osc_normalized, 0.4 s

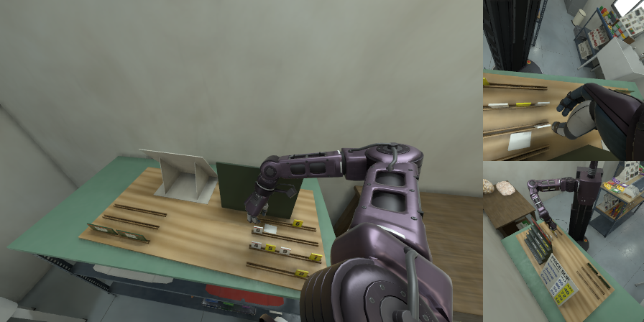R 339 -298 171, 0 -28 -96, -4 96 -28, 18, tips 13 24 104, 20 55 105, 6 54 105, -8 34 56, -18 33 50. Base. Camera 119 -54 681, 63 -46 -63, -59 -81 0

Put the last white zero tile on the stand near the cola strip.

[0.045, -0.037, -0.323, -0.033, -0.015, 0.753, 0.56, 0.000, 0.000, 0.000, 0.000, 0.000, 0.000, 0.000, 0.000, 0.000, 0.000, 0.000, 0.000, 0.000, 0.000, 0.000, 0.000, 0.000, 0.000]
